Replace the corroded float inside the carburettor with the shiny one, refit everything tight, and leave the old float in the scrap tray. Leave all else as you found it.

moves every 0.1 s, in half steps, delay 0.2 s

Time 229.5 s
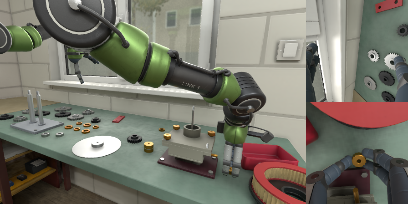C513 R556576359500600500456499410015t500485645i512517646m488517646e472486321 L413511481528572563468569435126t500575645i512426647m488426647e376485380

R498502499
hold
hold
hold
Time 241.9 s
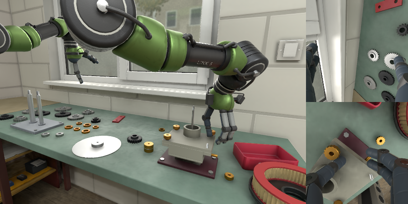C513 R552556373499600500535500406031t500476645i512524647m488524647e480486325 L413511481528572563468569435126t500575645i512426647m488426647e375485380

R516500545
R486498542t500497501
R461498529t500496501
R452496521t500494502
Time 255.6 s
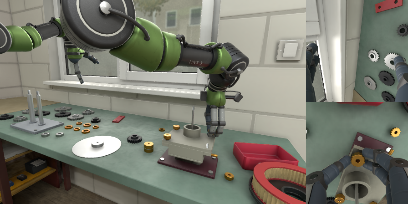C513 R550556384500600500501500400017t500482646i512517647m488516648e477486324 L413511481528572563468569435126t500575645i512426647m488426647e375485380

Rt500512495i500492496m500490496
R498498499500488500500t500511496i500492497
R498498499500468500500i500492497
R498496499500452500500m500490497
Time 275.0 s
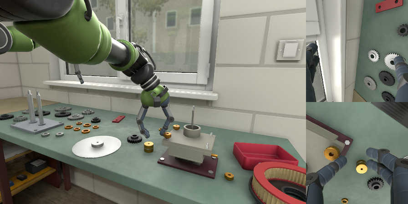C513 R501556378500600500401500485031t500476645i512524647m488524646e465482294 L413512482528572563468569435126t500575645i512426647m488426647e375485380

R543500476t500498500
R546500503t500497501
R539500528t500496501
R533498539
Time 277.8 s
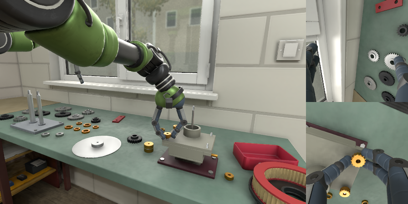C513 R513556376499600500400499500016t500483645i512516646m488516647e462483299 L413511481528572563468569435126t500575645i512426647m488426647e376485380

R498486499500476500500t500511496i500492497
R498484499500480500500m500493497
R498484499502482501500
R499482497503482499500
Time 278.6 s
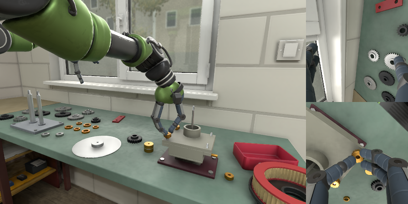C513 R513552376500600500404500471002t500492642i512511645m488512645e458481295 L413511481528572563468569435126t500575645i512426647m488426647e375485380

Rt500502500i500498500m500498500
Rt500498503i500500502m500500502
Rt500498503i500499502m500499502
Rt500499503i500499502m500499502
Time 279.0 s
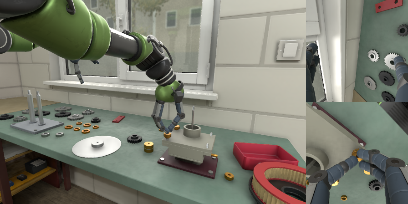C513 R513552377500600500405500469000t500493642i512508644m488510645e458481295 L413512481528572563468569435126t500575645i512426647m488426647e376485380

Rt500503501i500497501m500496501
Rt500504500i500496500m500495500
Rt500501499i500499499m500498499
R498498499500502500500t500501499i500499499
R498496499500512500500t500494500i500506500m500506500
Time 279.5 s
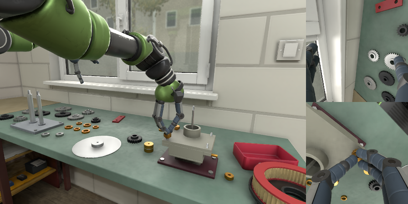C513 R513552376500600500405500469000t500493645i512506647m488507647e458481295 L413511481528572563468569435126t500575645i512426647m488426647e376485380

R498496499500520500500t500485501i500515501m500515501
R501494498500526500500t500480501i500519501m500518501
R501496498500526500500m500515500
R499496497500518500500i500509500
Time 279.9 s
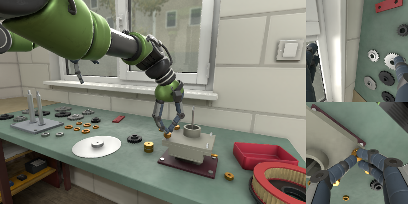C513 R513551377500600500403500476012t500485646i512514647m488514647e459482295 L413511481528572563468569435126t500575645i512426647m488426647e376485380

R498498499500510500500
hold
hold
hold
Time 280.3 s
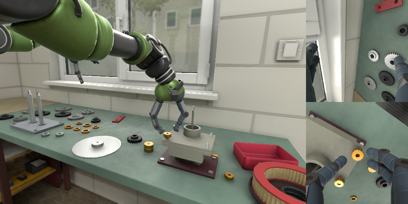C513 R513551377500600500401500485035t500473646i512525647m488526647e460482296 L413511481528572563468569435126t500575645i512426647m488426647e376485380

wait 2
R499508497
R499518497
R499526497
R500526500
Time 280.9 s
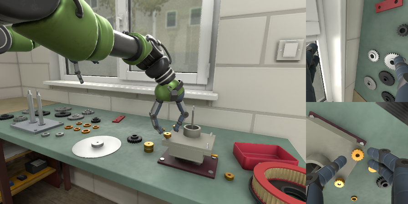C513 R513552376500600500401500486036t500473646i512526647m488526647e460482296 L413511481528572563468569435126t500575645i512426647m488426647e376485380

R498520499
hold
R499504497
hold
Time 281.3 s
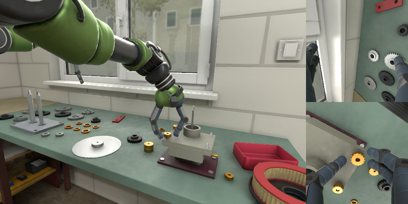C513 R513556377500600500401500486036t500473646i512526647m488526647e460482297 L413511481528572563468569435126t500575645i512426647m488426647e376485380

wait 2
Rt500501500i500499500
Rt500505499i500496499m500497500
R496500498t500502500i500499500m500498500
R486502497
R474502497t500499500
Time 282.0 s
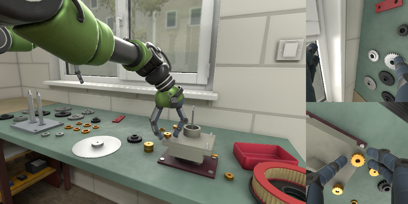C513 R513556376500600500401500486031t500476645i512524646m488524647e460482297 L413511481528572563468569435126t500575645i512426647m488426647e376485380

R466500511
R461500524
R454500521
R448500508t500507499
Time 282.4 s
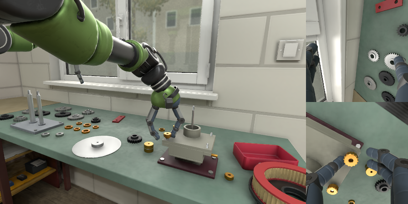C513 R509556377500600500401500486037t500470646i512524647m488524646e461482296 L413511481528572563468569435126t500575645i512426647m488426647e376485380

R452500480t500508499
R466500458t500506499
R491500447t500503499
R515500449
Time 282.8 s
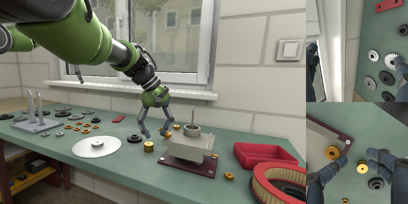C513 R502556379500600500401500485031t500476645i512524647m488524646e465482294 L413512482528572563468569435126t500575645i512426647m488426647e376485380

R536500467t500499500
R547500489
R541500516t500497501
R532498538t500495502
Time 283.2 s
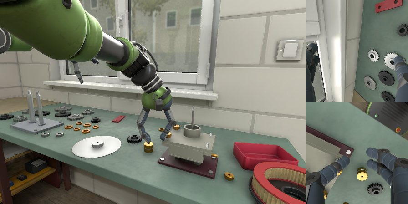C513 R504556371500600500401500486028t500480644i512524647m488524646e461480289 L413511481528572563468569435126t500575645i512426647m488426647e375485380

R509498550t500495501
R485498556
R461500538
R448500512t500506499
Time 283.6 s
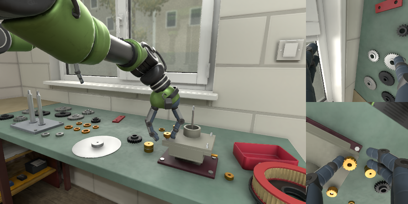C513 R509556377500600500401500486038t500469647i512524647m488524646e462482296 L413511481528572563468569435126t500575645i512426647m488426647e376485380

R451498482t500506499
R464498457t500506499
R491500447
R514502446
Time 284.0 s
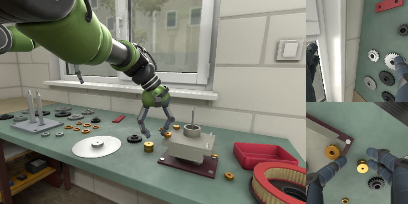C513 R502556379500600500401500485033t500474645i512524647m488524646e465482294 L413512482528572563468569435126t500575645i512426647m488426647e375485380

R536500467
R545500488t500498501
R543498517t500497501
R534498537t500495501
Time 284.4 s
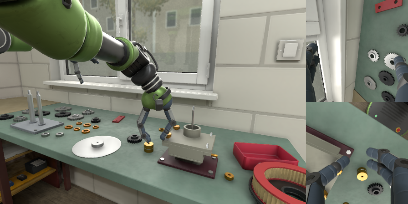C513 R505556371500600500401500486028t500479644i512524647m488524646e460480289 L413511481528572563468569435126t500575645i512426647m488426647e376485380

R532498538t500496501
R530496533t500499500
R522498514
Rt500502500
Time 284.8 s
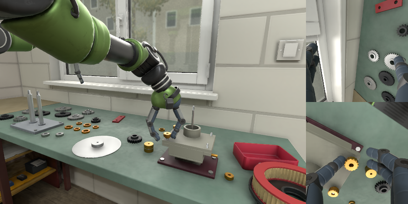C513 R511556376500600500401500486034t500473646i512524647m488524646e460482296 L413511481528572563468569435126t500575645i512426647m488426647e376485380

Rt500501500
hold
hold
hold
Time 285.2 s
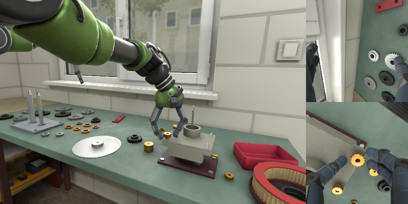C513 R513556376500600500401500486033t500474646i512524647m488524646e460482297 L413511481528572563468569435126t500575645i512426647m488426647e375485380

hold
hold
R500500500
hold
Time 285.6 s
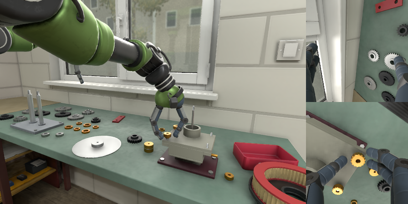C513 R513556376500600500401500486033t500474646i512524647m488524646e460482297 L413511481528572563468569435126t500575645i512426647m488426647e376485380

hold
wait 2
R498498499500538500500t500506500i500494500m500495500
R499496497500572500500
R499498497501570498500t500506500m500495500
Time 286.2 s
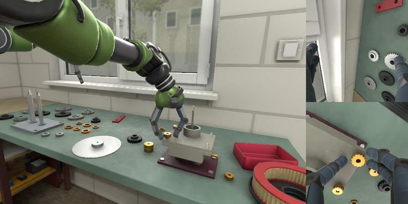C513 R513556376500600500401500486033t500474646i512524647m488524646e461483298 L413511481528572563468569435126t500575645i512426647m488426647e376485380

R501502498t500506500i500494500m500495500
R499504497498516499500t500506500i500494500m500495500
Rt500506500i500494500m500495500
Rt500500499i500500499m500495500
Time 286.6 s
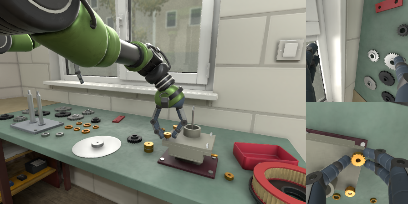C513 R513556376500600501402500518021t500481646i512518647m488519647e463484301 L413512481528572563468569435126t500575645i512426647m488426647e376485380

Rt500505498i500496498m500498499
Rt500509496i500493497m500495498
R500500500500496500500
R500498500500478500500t500509497
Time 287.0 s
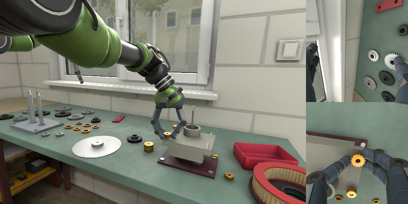C513 R513556376500600500402500520017t500482646i512517647m488516647e463484302 L413511481528572563468569435126t500575645i512426647m488426647e376485380

R498496499500458500500i500493498
R498494499500450500500
R498494499502452501500
R498492499503462499500
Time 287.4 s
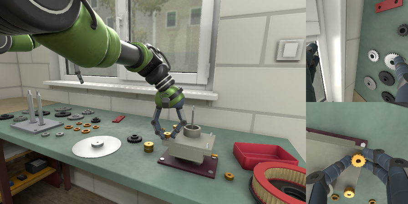C513 R513556377500600499401500511015t500484645i512517647m488516647e463483300 L413511481528572563468569435126t500575645i512426647m488426647e376485380

R498492499501470498500
R499490497501478498500
R501488498500480500500
R501486498500482500500
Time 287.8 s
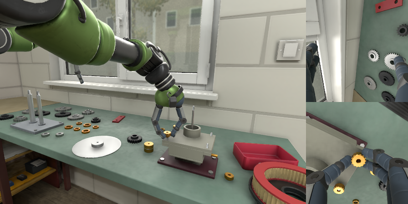C513 R513555377500600500401500485015t500484645i512517647m488516647e460482297 L413511481528572563468569435126t500575645i512426647m488426647e376485380

R498486499500482500500
R498486499500484500500
R498486499500486500500
R499490497502490501500
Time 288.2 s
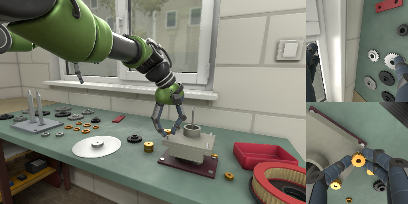C513 R513553377500600500403500474015t500484645i512517647m488516647e459482295 L413511481528572563468569435126t500575645i512426647m488426647e376485380

hold
R499498497
hold
hold
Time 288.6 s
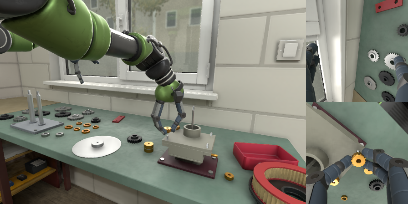C513 R513552377500600500405500469015t500484645i512517647m488516647e458481295 L413511481528572563468569435126t500575645i512426647m488426647e376485380

R498486499
R498474499
R489468503
R477474508500502500500
R454500518498504499500
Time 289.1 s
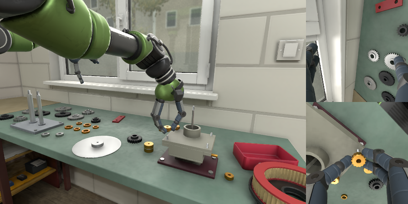C513 R513549377500600500405500469015t500484645i512517647m488516647e458481294 L413511481528572563468569435126t500575645i512426647m488426647e376485380

R433528527500508500500
R417560534500510500500
R417582534500510500500
R435604526i500491497m500494497
